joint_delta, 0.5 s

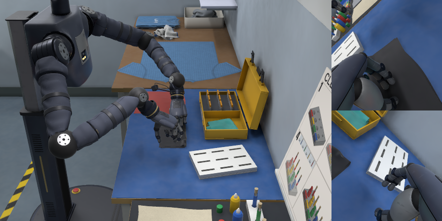R joints 19 48 -33 123 31 -75 36, 477 -218 118, 0 -1 -100, 98 20 0, 43, tips 15 18 124, 24 76 125, 6 76 126, -10 40 66, -22 39 60. L joints 61 30 -91 85 91 -39 -42, 489 20 16, 1 -3 -100, -8 100 -3, 21, tips 15 -19 124, 24 -56 126, 6 -54 125, -10 -40 66, -21 -39 59. Torso joints 735. Base. Camera 583 -1496 946, -8 87 -48, 100 8 -1

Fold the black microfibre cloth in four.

R501499500498501500499500t500500500i500500500m500500500r500500500l500500500 L495499501494505502490488t501490499i499510499m500508498r500500500l500500500 B500500500
